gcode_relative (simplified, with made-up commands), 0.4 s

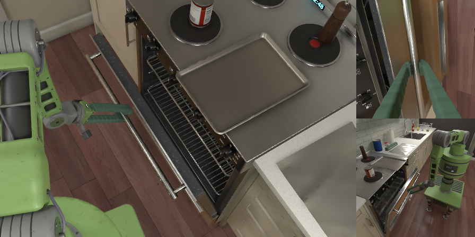R 541 -338 179, 10 -72 -69, -9 68 -73, 19. Camera -156 -156 1498, 40 -24 -88, -41 -91 6

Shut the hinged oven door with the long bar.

G91 G1 X11.0 Y-87.5 Z24.5 A1.5 B0.3 C0.0 S0.0
